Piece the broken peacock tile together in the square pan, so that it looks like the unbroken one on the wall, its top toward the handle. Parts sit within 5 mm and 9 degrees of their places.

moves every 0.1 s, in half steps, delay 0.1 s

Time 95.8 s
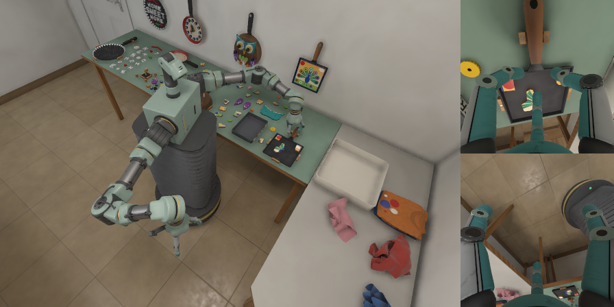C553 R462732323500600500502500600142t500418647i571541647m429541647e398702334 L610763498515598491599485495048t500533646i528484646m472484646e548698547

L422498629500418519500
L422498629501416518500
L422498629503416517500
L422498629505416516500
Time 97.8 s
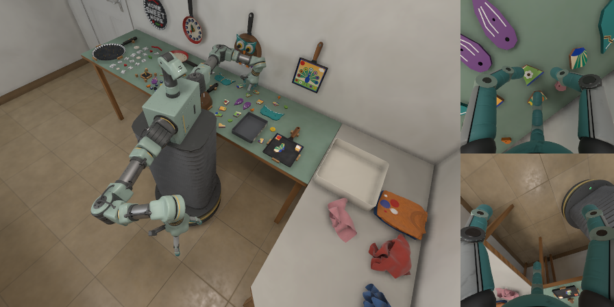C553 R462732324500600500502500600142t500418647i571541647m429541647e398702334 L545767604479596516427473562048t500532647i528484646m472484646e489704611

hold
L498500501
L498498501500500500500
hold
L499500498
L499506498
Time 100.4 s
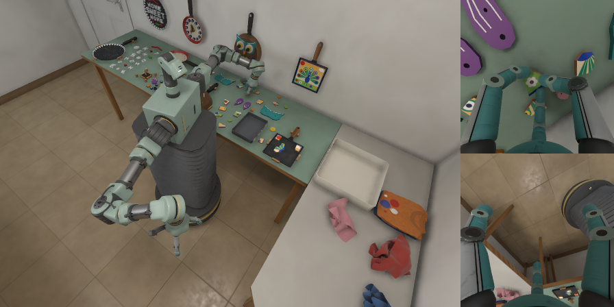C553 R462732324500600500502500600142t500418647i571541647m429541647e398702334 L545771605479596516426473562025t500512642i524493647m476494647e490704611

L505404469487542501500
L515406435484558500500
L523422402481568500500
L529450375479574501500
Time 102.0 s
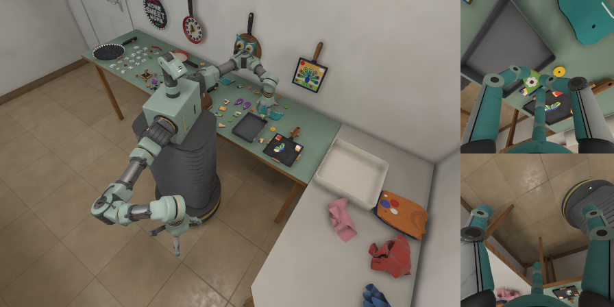C553 R462732323500600500502500600142t500418647i571541647m429541647e398702334 L567752518502600498576500565025t500512642i524493647m476494647e530695583

L534498355493578485500
L534498355495576484500
L534498355497576483500
L535504357499576482500
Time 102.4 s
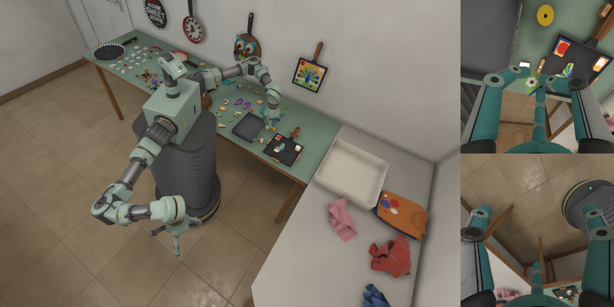C553 R462732323500600500502500600142t500418647i571541647m429541647e398702334 L574752491509599493597493521025t500512642i524493647m476494647e542694564

L534514363500576481500
L527540383501576478500
L521564410501574478500
L512578446502568480500
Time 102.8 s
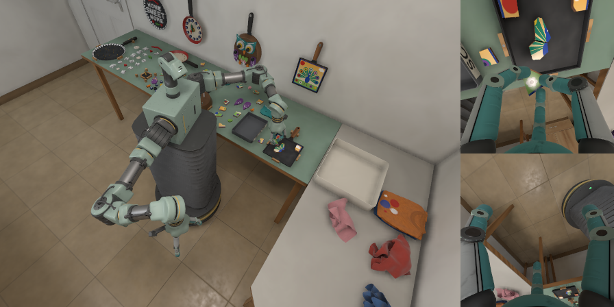C553 R462732323500600500502500600142t500418647i571541647m429541647e398702334 L581759465516598487593480468025t500512642i524493647m476494647e550697540

L505576474503560482500
L502562492502544485500
L499546498501530490500
L499526503
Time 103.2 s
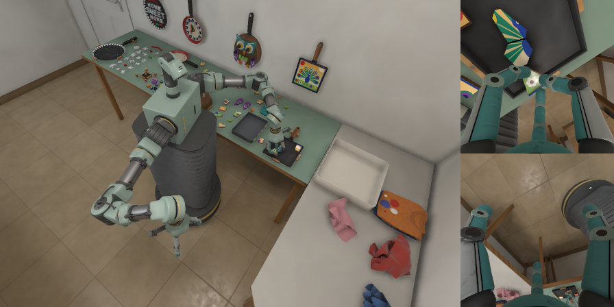C553 R462732323500600500502500600142t500418647i571541647m429541647e398702334 L582770461521596484578474443025t500512642i524493647m476494647e550702538

L498510504501506497500
hold
hold
hold
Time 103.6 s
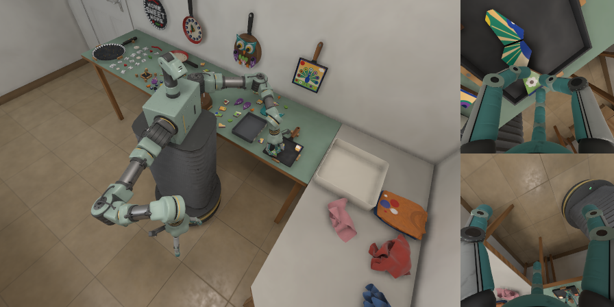C553 R462732323500600500502500600142t500418647i571541647m429541647e398702334 L582773461521596483574473439025t500512642i524493647m476494647e550704538

hold
hold
L501496502
hold
L501498502
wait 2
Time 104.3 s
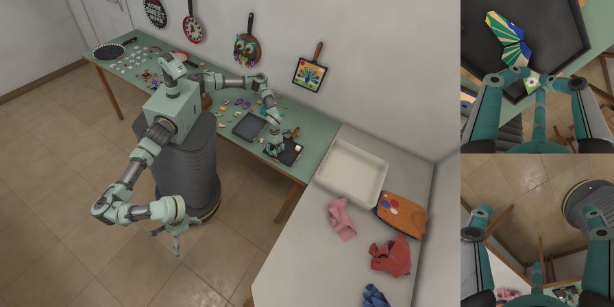C553 R462732323500600500502500600142t500418647i571541647m429541647e398702334 L582773461521596483575473439025t500512642i524493647m476494647e550704538

hold
L496498505498500501500
L494498506499500503500
L494500506
L494500506499500503500
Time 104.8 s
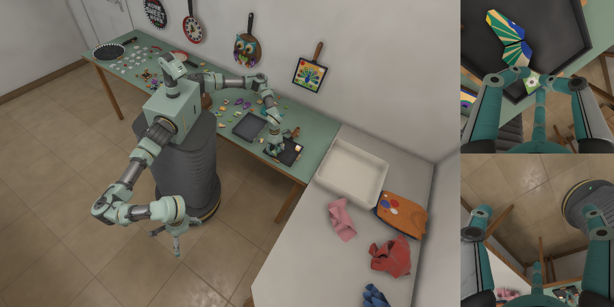C553 R462732323500600500502500600142t500418647i571541647m429541647e398702334 L582773461520596483575473439025t500512642i524493647m476494647e550704538

hold
L498500504
L499504503
L499508503
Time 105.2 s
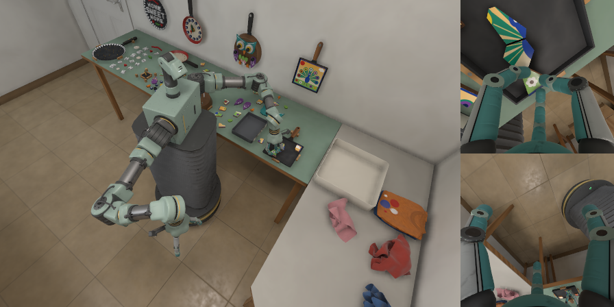C553 R462732323500600500502500600142t500418647i571541647m429541647e398702334 L581773462520597483575474439025t500512642i524493647m476494647e550705539

L498510504
L498508504
hold
hold
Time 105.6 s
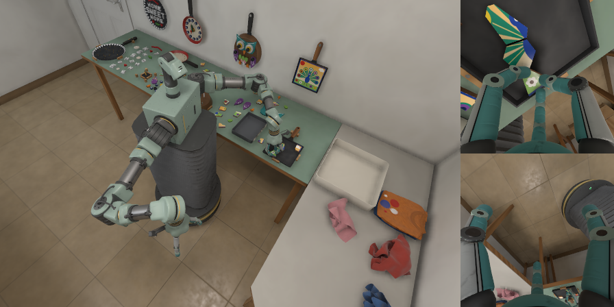C553 R462732323500600500502500600142t500418647i571541647m429541647e398702334 L581775462519597483575474439025t500512642i524493647m476494647e550706539

hold
L502496499i484505493
L503496498t500504501i489503495m513501495
Lt500513503i497497498m504495498
L502498499t500518504i503493500m497491500
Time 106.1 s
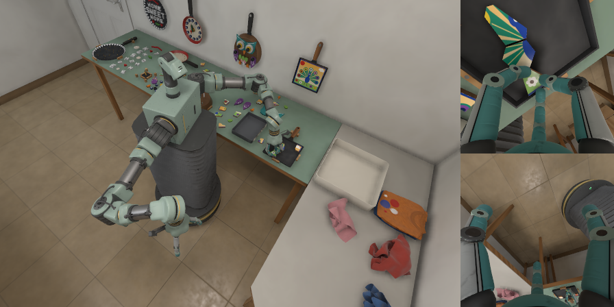C553 R462732323500600500502500600142t500418647i571541647m429541647e398702334 L581775461520597483575474439025t500512642i524495646m477494646e550706538

Lt500515503i504492500m495493500
L499496503i504492501m495494501
L499486503i501495501m498497501
L498472504
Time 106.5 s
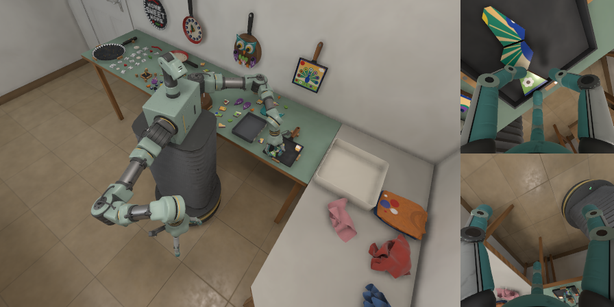C553 R462732323500600500502500600142t500418647i571541647m429541647e398702334 L582775461520597483575474439046t500531646i528486646m473485647e550706538

L498452504500502500500m501500500
L494434509501506502500t500501500i501500500m499500500
L486414523501514502500
L473404540503522501500i501500500
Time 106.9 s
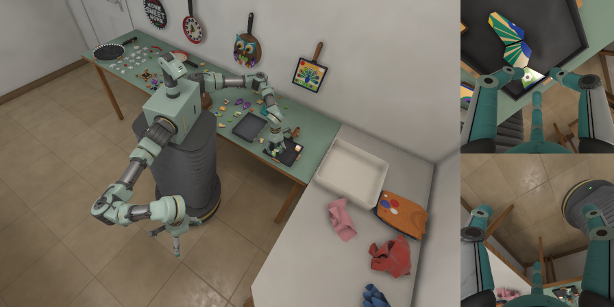C553 R462732323500600500502500600142t500418647i571541647m429541647e398702334 L582768461519597483574474438047t500531646i527484647m473484647e550702539

L453416573504530502500
L433438601504534502500
L418468624505538504500
L412486633504538502500e443484630
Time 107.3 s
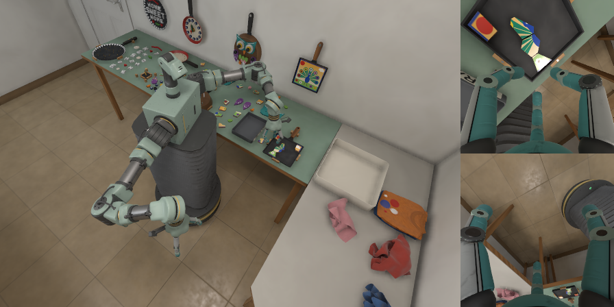C553 R462732323500600500502500600142t500418647i571541647m429541647e398702334 L574754472515597482563476426049t500532646i528484647m472484647e547692551

L411496635504540502500e433494629
L410498634502540503500
L410500634502540503500
L413500634502538503500
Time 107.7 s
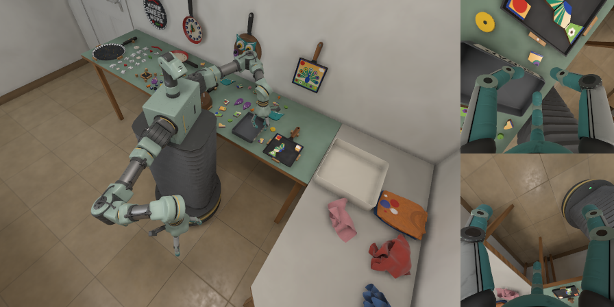C553 R462732323500600500502500600142t500418647i571541647m429541647e398702334 L556752499509598480541478411049t500532646i528484647m472484647e531692582

L418500636502538503500
L429498638502538503500
L448498646501540502500
L467498653501540502500
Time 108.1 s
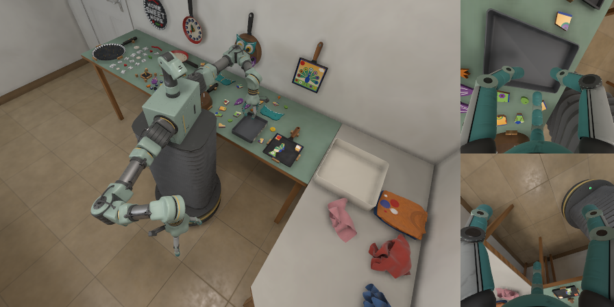C553 R462732323500600500502500600142t500418647i571541647m429541647e398702334 L542752523503598479519479404049t500532646i528484647m472484647e508697602

L470500656499540503500
L463500656499540503500
L448498650498540501500e374548539
L436498646498540501500
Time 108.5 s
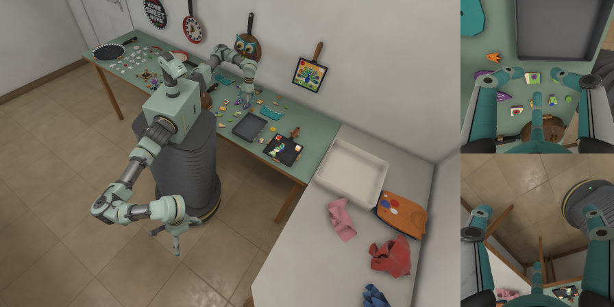C553 R462732323500600500502500600142t500418647i571541647m429541647e398702334 L537752548498598478498478402049t500532646i528484647m472484647e490703611

L419500633498540501500
L404506619498540501500
L392524591498540501500e370506506
L391542563496538500500e377506497
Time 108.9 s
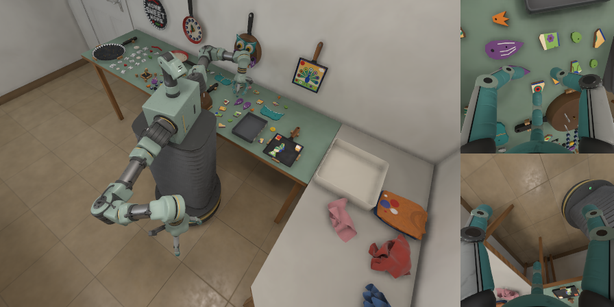C553 R462732324500600500502500600142t500418647i571541647m429541647e398702334 L523753572492597477474476406049t500532646i528484647m472484647e465709615

L410562529496536500500e407512493
L435568504496532500500e442508493
L462564491498524501500e472514496
L477550486498516501500
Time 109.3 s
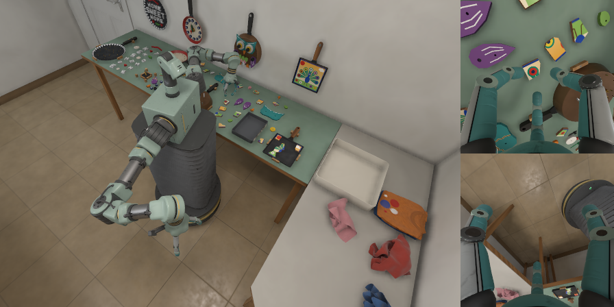C553 R461732323500600500502500600142t500418647i571541647m429541647e398702334 L506762579487596477454473415049t500532646i528484647m472484647e447711614

L489528490
hold
hold
hold
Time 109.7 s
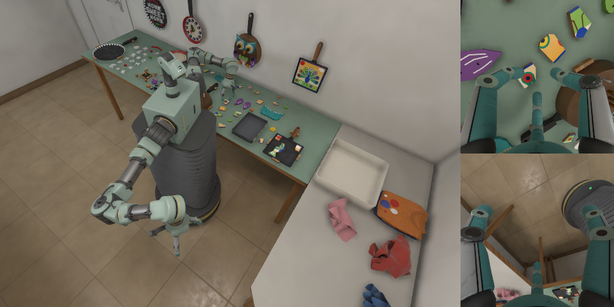C553 R462732323500600500502500600142t500418647i571541647m429541647e399702334 L503769577485596477448472419049t500532646i528484647m472484647e446713614

L498498501
hold
hold
L498500501
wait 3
L498508501
L498518501500502500500
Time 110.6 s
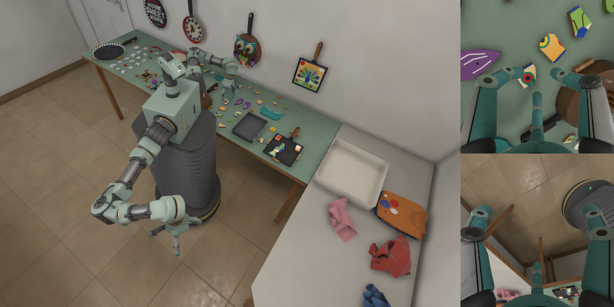C553 R462732323500600500502500600142t500418647i571541647m429541647e398702334 L503770577485596477448473419049t500532646i528484647m472484647e445713614

L499526503
L499530503499502498500
L501528502
L498524501t500496500i496502499m505503499
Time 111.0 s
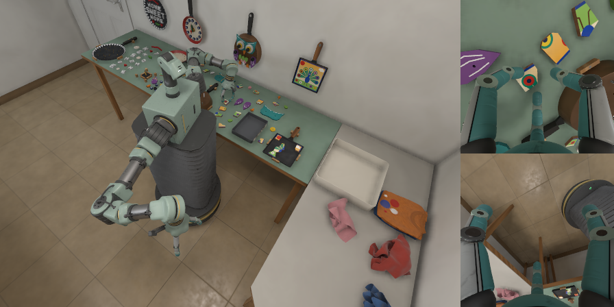C553 R462732323500600500502500600142t500418647i571541647m429541647e398702334 L503775578485596477447472420049t500532646i528484647m472484647e445714614

L498514501t500488500i489506499m511507499e503508498
L498508501i489506500m511506500e503508498
Lt500499499i497501499m503502499e502506499
Lt500500498i493502496m507502496
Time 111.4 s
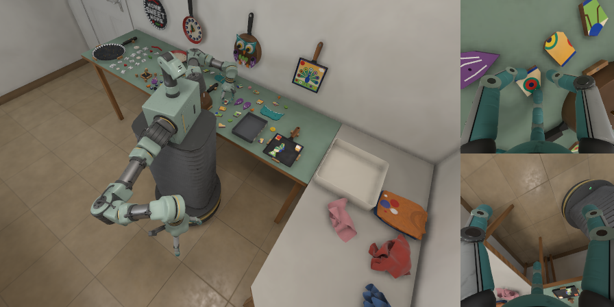C553 R462732323500600500502500600142t500418647i571541647m429541647e398702334 L503777578485596477447473420035t500523647i524488647m476488647e446715614

Lt500496497i488505494m512504494
Lt500493497i486506494m514506494
hold
Lt500498499
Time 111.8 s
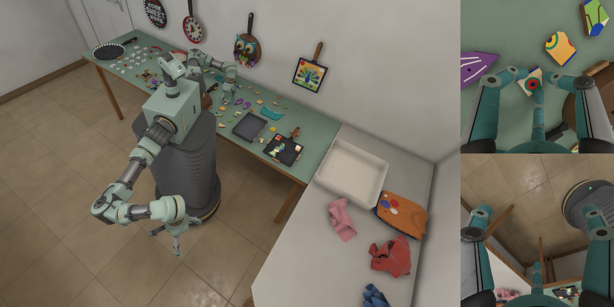C553 R462732323500600500502500600142t500418647i571541647m429541647e399702334 L503778578485596477447473420030t500518643i524491646m476491646e445715614

hold
hold
L502490503m514502495
L505478509
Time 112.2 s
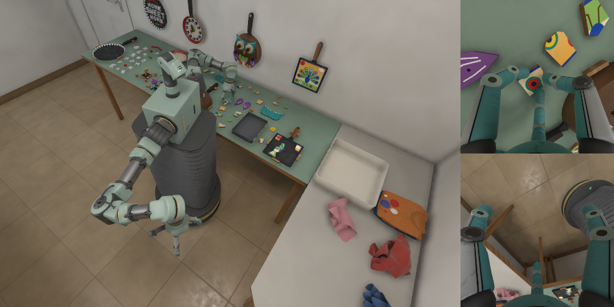C553 R462732323500600500502500600142t500418647i571541647m429541647e399702334 L503778578485596477447473420029t500517643i524491646m476492646e446715614

L512460516501496502500
L519444519504488502500e516482504
L531426521508474505500e525484506
L544412515512458504500
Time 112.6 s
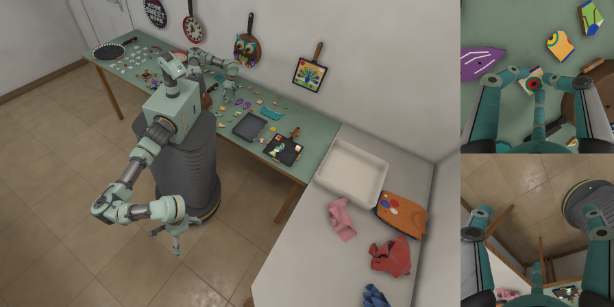C553 R462732323500600500502500600142t500418647i571541647m429541647e398702334 L505772580485596477450473418029t500517643i524491646m476492646e447712614

L567410495518440506500
L584416465520428506500
L594440427520420506500e630496499
L591466399521418504500e644496487
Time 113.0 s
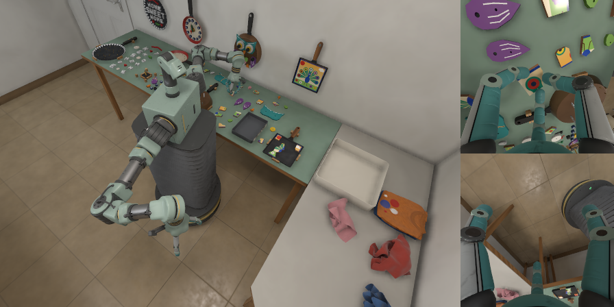C553 R461732324500600500502500600142t500418647i571541647m429541647e398702334 L516757579488598482480480404029t500517643i524491646m476492646e458709615

L578486382520418502500e642486480
L566494378519420500500e640464469
L551496376516422500500
L543496374513424499500
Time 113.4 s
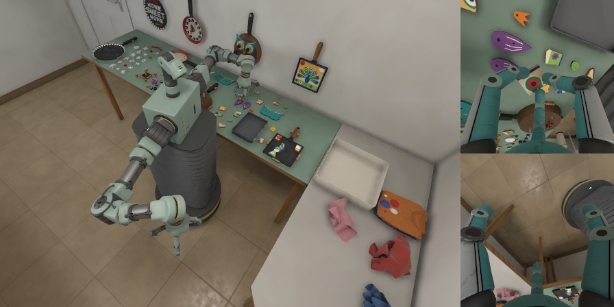C553 R462732323500600500502500600142t500418647i571541647m429541647e398702334 L532752560493599491530493405029t500517643i524491646m476492646e484706612

L535498372511424496500
L531498369510422494500e632440420
L536498371510420494500
L554498374511418491500
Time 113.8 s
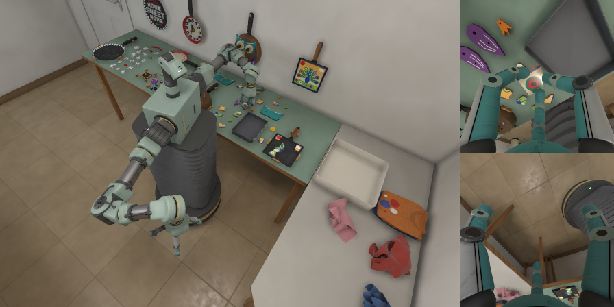C553 R462732323500600500502500600142t500418647i571541647m429541647e398702334 L540752537498600497570500428029t500517643i524491646m476492646e509696601

L575500377510416489500
L588498379509414488500
L591498380508414486500
L589498381507414484500
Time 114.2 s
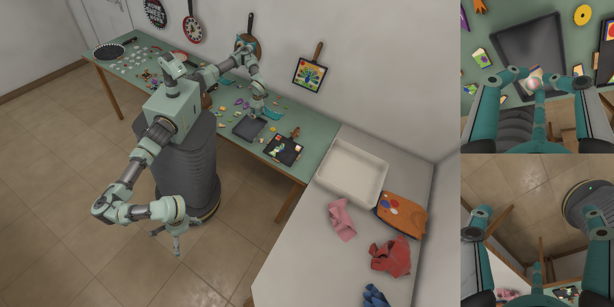C553 R462732323500600500502500600142t500418647i571541647m429541647e398702334 L552752514503600505596499472029t500517643i524491646m476492646e532689579

L587500382506416482500
L587506382505416481500
L581520390504416479500e546510355
L569548409503416477500e533524373
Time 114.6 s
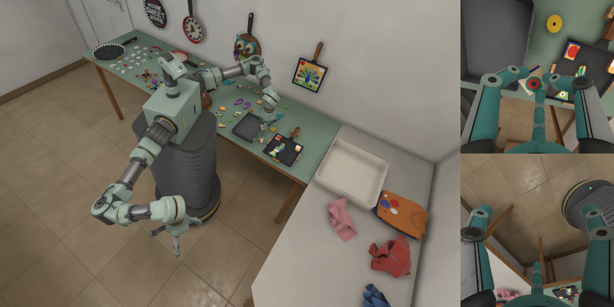C553 R462732323500600500502500600142t500418647i571541647m429541647e398702334 L569753493508599513596489524029t500517643i524491646m476492646e546689553

L550570435503420477500e522542398
L529580464501428478500e514558431
L514572485499440479500e509560457
L505558497500456484500
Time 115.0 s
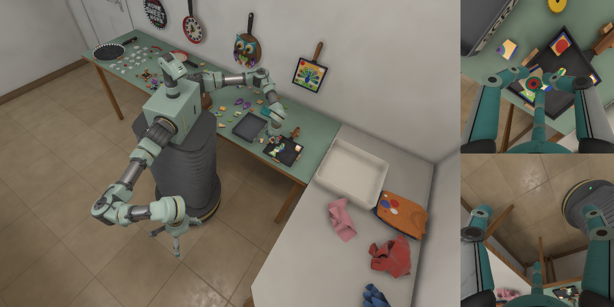C553 R462732323500600500502500600142t500418647i571541647m429541647e398703334 L580766478513597521567476570029t500517643i524491646m476492646e551698532

L500536500498472489500
L498520501
L498506501499496498500
hold
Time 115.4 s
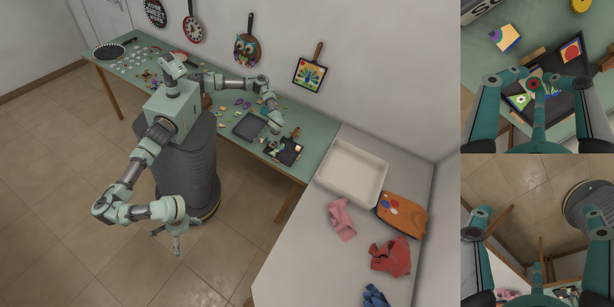C553 R462732323500600500502500600142t500418647i571541647m429541647e398702334 L580773478515596523553473580029t500517643i524491646m476492646e551702531

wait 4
L498496504
hold
L499496505
hold
hold
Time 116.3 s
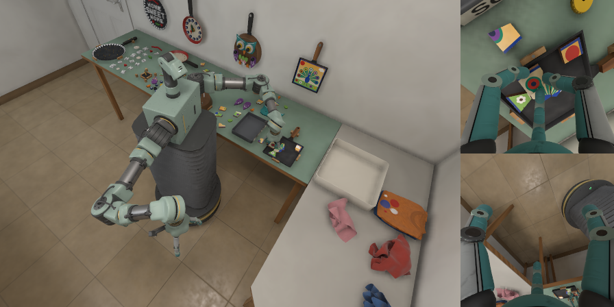C553 R462732323500600500502500600142t500418647i571541647m429541647e398702334 L580772478515596523553472580029t500517643i524491646m476492646e551702531

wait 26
L498500501
L498502501497500499500
L498504501
L497504502
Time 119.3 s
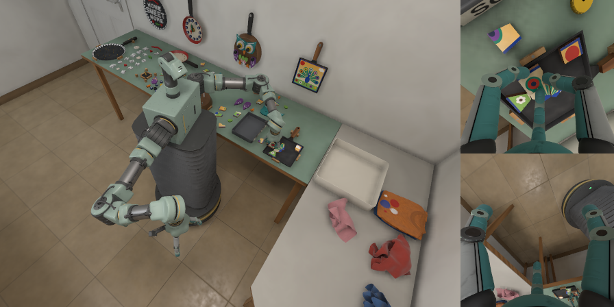C553 R462732323500600500502500600142t500418647i571541647m429541647e398702334 L580773478515596523553473581029t500517643i524491646m476492646e551702531

L497504502
L499504503
L499504503
L499504503
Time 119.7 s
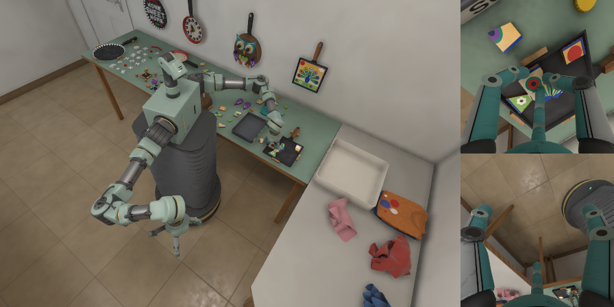C553 R462732323500600500502500600142t500418647i571541647m429541647e398702334 L580774478515596522552473581029t500517643i524491646m476492646e551703531

L500504500
L502504499
hold
hold
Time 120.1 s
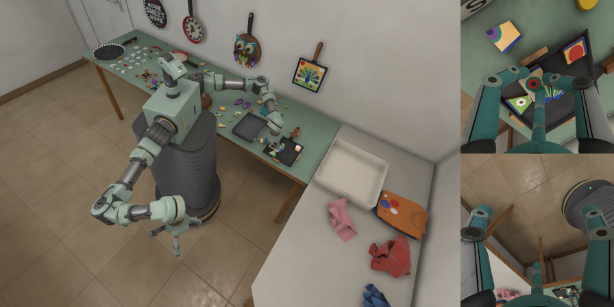C553 R462732323500600500502500600142t500418647i571541647m429541647e398702334 L581775478515596522553473581029t500517643i524491646m476492646e551704531

L499498503
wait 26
L500498504i487504495m513504495
L501498506t500503501i490502496m510502496
Lt500509503i497498499m503498499
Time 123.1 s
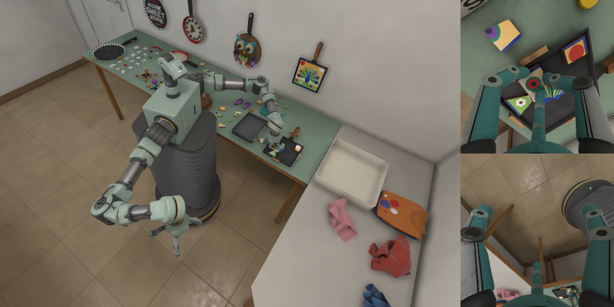C553 R462732323500600500502500600142t500418647i571541647m429541647e398702334 L581775478515596522553473581029t500517643i524492646m476493646e551704531

L500498507t500513504i503495501m497494501
Li504494501m496494501
L499494503i503493501m497493501
L498486501i501496500
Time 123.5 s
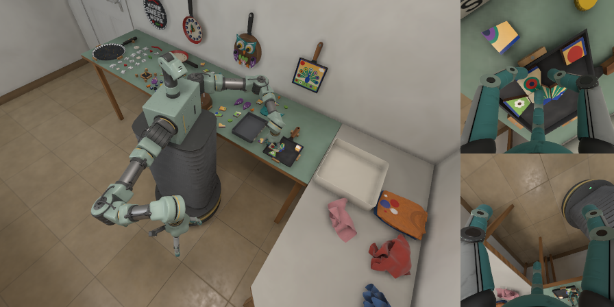C553 R462732323500600500502500600142t500418647i571541647m429541647e398702334 L581776478515596522553473581041t500529646i526488646m474488646e551704531

L498476501m500497500
L498458504
L498442508t500499500m501501500
L497422518i499501500
